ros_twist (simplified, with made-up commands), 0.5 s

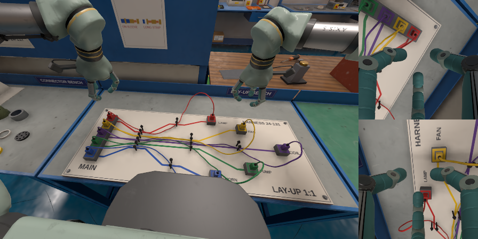R 536 -213 996, 13 -15 -98, -81 55 -19, 40, tips 0 -28 146, 24 14 146, -25 14 147. L 477 330 1034, 15 30 -94, 42 84 34, 40, tips 0 28 146, 24 -14 147, -24 -14 147. Base. Camera 104 8 1336, 66 7 -75, 10 -99 0

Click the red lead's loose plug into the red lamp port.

right_twist: {linear: {x: -0.085, y: -0.173, z: 0.057}, angular: {x: -0.13, y: -0.21, z: -0.73}}
right_gripper: {position: 0.041}
right_thumb: {thumb_x: 0.000, thumb_y: 0.000, thumb_z: 0.000}
right_index: {index_x: 0.000, index_y: 0.000, index_z: 0.000}
right_middle: {middle_x: 0.000, middle_y: 0.000, middle_z: 0.000}
left_twist: {linear: {x: 0.000, y: -0.001, z: 0.000}, angular: {x: 0.00, y: 0.00, z: 0.00}}
left_gripper: {position: 0.040}
left_thumb: {thumb_x: 0.000, thumb_y: 0.000, thumb_z: 0.000}
left_index: {index_x: 0.000, index_y: 0.000, index_z: 0.000}
left_middle: {middle_x: 0.000, middle_y: 0.000, middle_z: 0.000}
cmd_vel: {linear: {x: 0.000, y: 0.000}, angular: {z: 0.000}}
